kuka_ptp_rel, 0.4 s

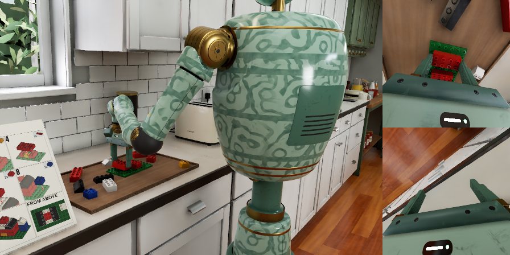R joints 39 -18 49 90 95 128 87, 436 -366 985, 0 0 -100, 0 100 0, 110. L joints 11 28 -3 97 77 -132 -8, 392 368 958, 1 0 -100, 89 46 0, 62. Torso joints 503. Base. Camera -778 763 1374, 84 -50 -22, -50 -86 4

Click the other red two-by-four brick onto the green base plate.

L: PTP_REL {A1 0.15, A2 -0.27, A3 -0.26, A4 -1.12, A5 -1.41, A6 1.58, A7 -1.39}
L: GRIP(52.5)
